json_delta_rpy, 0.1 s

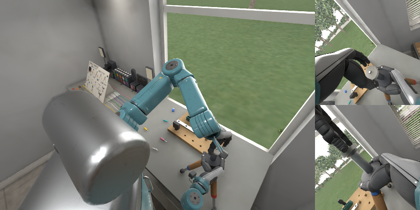R 421 228 233, 8 99 -9, 100 -9 -3, 34, tips 16 22 123, 24 74 124, 7 68 124. L 422 199 333, -2 0 -100, -83 -56 2, 60, tips 15 -9 125, 24 -84 125, 7 -84 126. Base. Camera 215 -142 863, -4 76 -65, 100 0 -6

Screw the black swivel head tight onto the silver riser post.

{"right": {"grip": 0.21}, "left": {"position": {"x": 1.7, "y": 4.5, "z": 8.7}, "rotation": {"roll": -0.4, "pitch": 0.4, "yaw": 0.0}, "grip": 0.56, "thumb": {"thumb_x": 0.0, "thumb_y": -2.0, "thumb_z": 0.0}, "index": {"index_x": 0.0, "index_y": 1.0, "index_z": 0.0}, "middle": {"middle_x": 0.0, "middle_y": 1.0, "middle_z": 0.0}}}
